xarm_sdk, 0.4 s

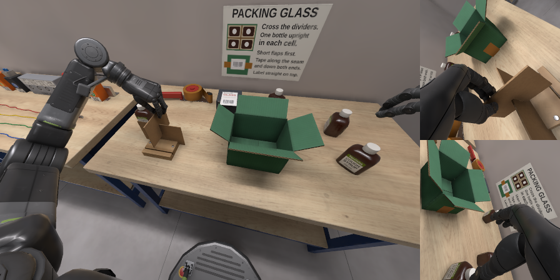R 425 -317 251, 34 -2 -94, 59 78 20, 96, tips 15 -12 123, 21 106 124, 4 106 125, -13 107 122, -28 104 102. L 505 309 140, 19 -5 -98, 3 100 -5, 0, tips 15 -41 124, 23 -54 125, 6 -54 125, -10 -42 56, -22 -41 51. Base. Head 13 40. Camera 150 20 451, 64 18 -75, 23 -97 -4
right.set_servo_cartesian([424.7, -316.8, 250.5, 167.9, 16.0, 139.4])
right.set_gripper_position(850)
right.move_thumb(14.9, -12.0, 123.1)
right.move_index(21.1, 105.7, 124.2)
right.move_middle(4.0, 106.3, 125.3)
right.move_ring(-12.5, 106.7, 121.6)
right.move_little(-28.1, 104.4, 102.2)
left.set_servo_cartesian([504.8, 308.8, 139.9, -177.2, 11.1, 179.0])
left.set_gripper_position(0)
left.move_thumb(14.9, -40.6, 123.9)
left.move_index(23.5, -53.9, 125.1)
left.move_middle(6.1, -53.8, 124.8)
left.move_ring(-10.0, -42.2, 56.0)
left.move_little(-21.7, -41.5, 50.8)
base.move(0.0, 0.0, 0.0)
head.move(13.4, 39.9)

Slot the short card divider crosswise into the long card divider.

right.set_servo_cartesian([424.9, -316.8, 250.5, 167.8, 16.0, 139.4])
left.set_servo_cartesian([504.6, 308.5, 114.2, -177.1, 11.2, 179.0])
left.move_thumb(17.0, -54.0, 118.7)
left.move_index(22.0, -46.9, 122.5)
left.move_middle(6.2, -48.2, 122.4)
left.move_ring(-10.1, -42.4, 55.8)
left.move_little(-21.1, -41.0, 51.6)
head.move(13.3, 39.9)
